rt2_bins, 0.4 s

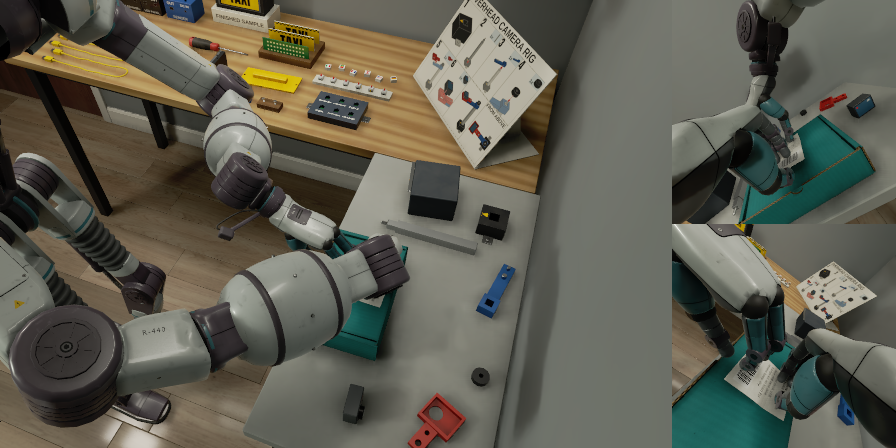R 753 19 85, 1 -1 -100, 4 100 -1, 15, tips 21 40 152, 30 75 154, 6 77 154. L 655 20 104, 35 1 -94, -93 9 -35, 18, tips 22 -39 153, 30 -77 154, 5 -77 155. Base. Camera 833 -576 1008, -17 61 -78, 96 27 0

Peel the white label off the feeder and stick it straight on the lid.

0 128 128 128 128 128 128 203 128 126 128 128 129 128 128 128 128 128 128 128 128 128 128 217 128 128 128 128 128 128 128 128 128 128 128 128
